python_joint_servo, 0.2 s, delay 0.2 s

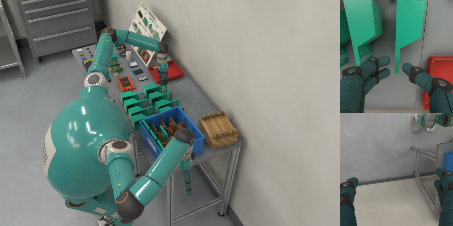R joints 106 124 -54 129 124 -100 -53, 299 -381 1042, -1 0 -100, 0 100 0, 126, tips 0 -75 146, 12 74 147, -12 74 147. L joints 129 95 -113 100 107 -75 -61, 483 410 884, -3 -1 -100, -5 100 -1, 19, tips 0 19 145, 12 -18 147, -12 -18 146. Torso joints 394. Base. Camera -25 -1134 2201, 24 67 -70, 94 -34 0
right.servo_j([1.849, 2.171, -0.949, 2.258, 2.163, -1.753, -0.925])
right.gripper.move(0.126)
right.move_thumb(0.000, -0.075, 0.146)
right.move_index(0.012, 0.074, 0.147)
right.move_middle(-0.012, 0.074, 0.147)
left.servo_j([2.247, 1.653, -1.971, 1.746, 1.871, -1.303, -1.073])
left.gripper.move(0.019)
left.move_thumb(0.000, 0.019, 0.145)
left.move_index(0.012, -0.018, 0.147)
left.move_middle(-0.012, -0.018, 0.146)
torso.move(0.394)
base.move(0.000, 0.000, 0.000)

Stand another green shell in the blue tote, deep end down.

left.servo_j([2.241, 1.660, -1.968, 1.733, 1.865, -1.299, -1.069])
left.gripper.move(0.020)
